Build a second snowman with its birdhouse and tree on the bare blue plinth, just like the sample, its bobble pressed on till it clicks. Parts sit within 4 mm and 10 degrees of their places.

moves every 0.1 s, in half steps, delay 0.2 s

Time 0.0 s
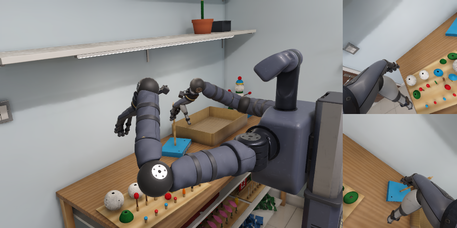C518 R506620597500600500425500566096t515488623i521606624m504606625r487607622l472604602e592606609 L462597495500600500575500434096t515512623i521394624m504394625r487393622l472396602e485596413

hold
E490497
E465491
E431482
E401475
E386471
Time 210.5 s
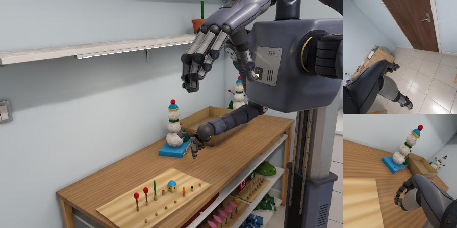C518 R520652564488598517492482598001t515535624i516557626m507544568r490541560l478540555e598593567 L520522366500600500595500532096t515512623i521394624m504394625r487393622l472396602e602521346

R490454586510520530500t501505499i501495499r500500501e520478521
R490454586511520532500m500500499r500500499l500500499e517480518
R490454586511520532500t500504499e514482515
R492456585512518530500l500501499e512484513
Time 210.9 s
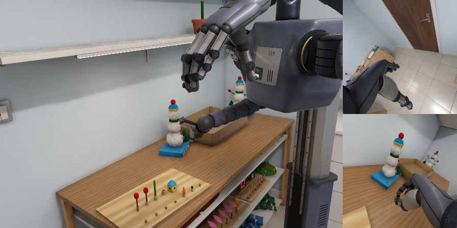C518 R517641583470591527511475596001t515535624i516557626m507544570r490541562l479539557e603588573 L520522366500600500595500532096t515512623i521394624m504394625r487393622l472396602e602521346

R492456583512518530500t500503499e507490511
R490456584510520530500i500497499e502494508
R487456582510520530500t500502500i500498499r500500501l500500501e495498505
R487456580510520528500m500500501e489502507
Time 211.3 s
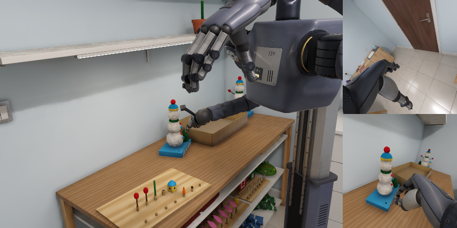C518 R515631602455580540530472591001t515535624i516556626m507544569r490541561l479540555e606585576 L520522366500600500595500533096t515512623i521394624m504394625r487393622l472396602e602521346

R488458578510520528500t500502500m500500502r500500502e485506506
R487462574509520526500i500499500l501499501e481508505
R484478561507514519500m500500502e475508507
R479494543505508511500t500501499r500500501l500499501e473508507
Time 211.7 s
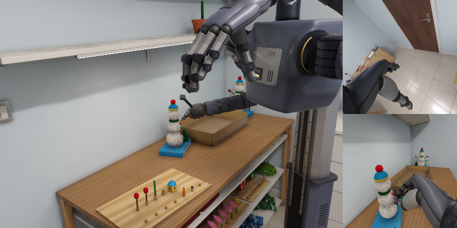C518 R511621620446566552549475583001t515534625i516557626m507544570r490541562l478540556e604585577 L520522366500600500595500533096t515512623i521394624m504394625r487393622l472396602e602521346

R486502523l500500501
hold
Rt500501500
Rt500503500i500497499
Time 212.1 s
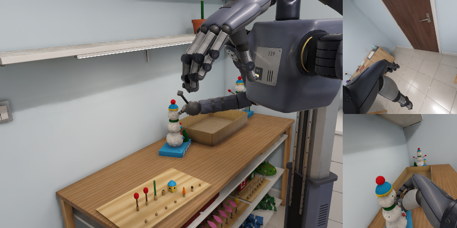C518 R508618630444558559558477578002t515534624i516557626m507544572r490541564l479539558e599586579 L520522366500600500595500532096t515512623i521394624m504394625r487393622l472396602e602521346

Rt500504499m500500499l500500499
Rr500500499
R500500500t500503499
Rt500502500
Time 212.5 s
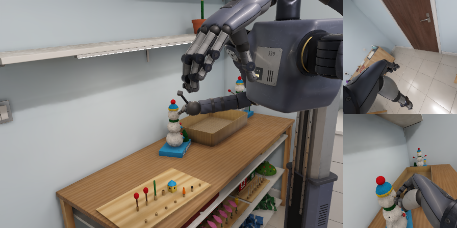C518 R508618630444558559558477578001t515534624i516557626m507544572r490541564l479539558e599586579 L520522366500600500595500532096t515512623i521394624m504394625r487393622l472396602e602521346

hold
Rt500502500
R500500500500502500500m500500501r500500501l501500501
R499500502502506501500i500498499
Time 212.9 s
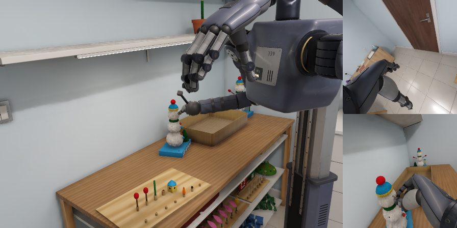C518 R508618630444558559557476578001t515534625i516557626m507544571r490541563l478539557e599586579 L520522366500600500595500532096t515512623i521394624m504394625r487393622l472396602e602521346

R499500502506508500500t500502499
R498500501506508500500
R498500501504506501500i500498500
Rt500503499
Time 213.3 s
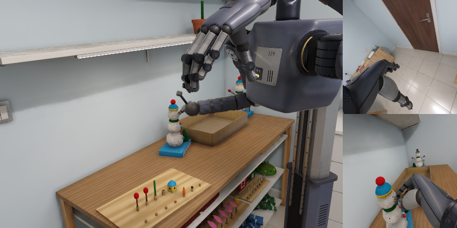C518 R508618630446557562560475576001t515534625i516557626m507544572r491541564l479539558e597588578 L520522366500600500595500532096t515512623i521394624m504394625r487393622l472396602e602521346

R500500500t501505499i501495499m500500499r500500499l500500499
Rt501503499i501496498
Rt500502500i500497499
hold
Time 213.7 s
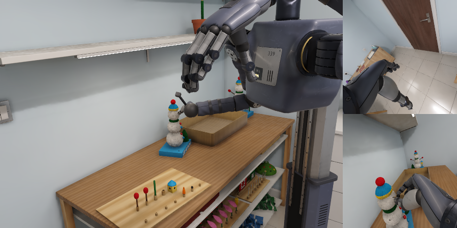C518 R508618630447555564562474574001t515535624i516557626m507544572r491541564l479539558e596589577 L520522366500600500595500532096t515512623i521394624m504394625r487393622l472396602e602521346

Rt500504499i500497499
Rt500503499
hold
Rt500502500i500498500
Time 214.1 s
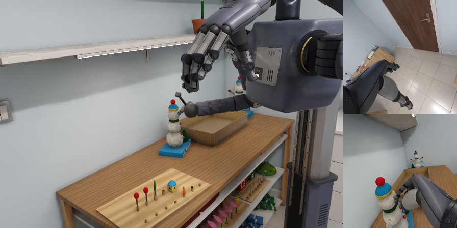C518 R508618630447555564562474574001t515534625i516557626m507544571r491541563l479539557e596589577 L520522366500600500595500532096t515512623i521394624m504394625r487393622l472396602e602521346

hold
hold
Rt500502499m500500501r499500501l500500501
R499500502501498502500
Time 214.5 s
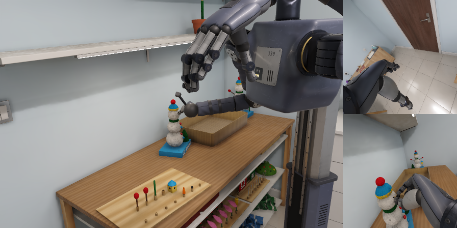C518 R508618630447555564562474574001t515534625i516557626m507544571r491541563l479539557e596589577 L520522366500600500595500532096t515512623i521394624m504394625r487393622l472396602e602521346

R497502503t500501499
R495504505
R493504506
R493502506
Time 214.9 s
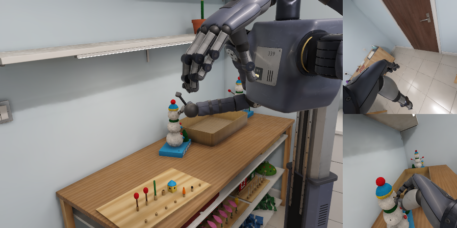C518 R507618631446555564562474574001t515534624i516557626m507544572r490541564l479539558e596589577 L520522366500600500595500532096t515512623i521394624m504394625r487393622l472396602e602521346

R497502503m500500501r500500501
hold
Rl500500501
hold
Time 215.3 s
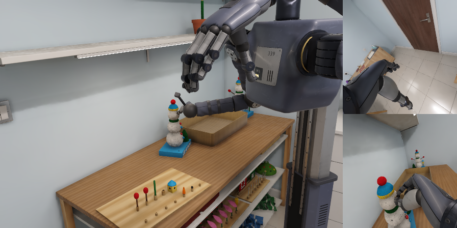C518 R506619632446555564562474574002t515534624i516557626m507544572r490541564l479539558e595589578 L520522366500600500595500532096t515512623i521394624m504394625r487393622l472396602e602521346

R500500500
R497502505500498500500
R494504508500496500500
R494504510500496500500
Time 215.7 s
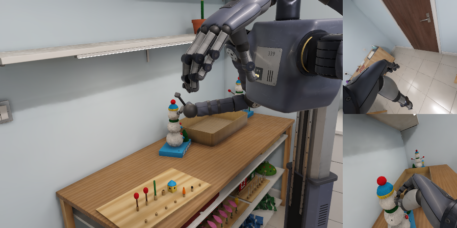C518 R506619632446555564562474574002t515534624i516557626m507544573r490541565l478539559e595589578 L520522366500600500595500532096t515512623i521394624m504394625r487393622l472396602e602521346

R496504507500496500500t500501500i500499499
R497504505i500499500
R499502502t500499500i500501500
R498500501t500498500i500502500
